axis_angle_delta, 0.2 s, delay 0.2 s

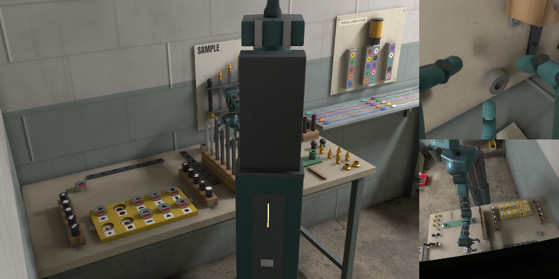R 475 239 73, -12 52 -84, 8 85 52, 72, tips 0 -44 152, 39 22 152, -38 22 152. Base. Camera -1503 17 990, 90 12 -42, 12 -99 -3

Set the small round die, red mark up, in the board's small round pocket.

position: 6.1 -7.2 -0.2; rotation: -0.87 -0.31 0.37 27.3; gripper: 7.2; thumb: 0.0 0.0 0.0; index: 0.0 0.0 0.0; middle: 0.0 0.0 0.0
base: 0.0 0.0 0.0
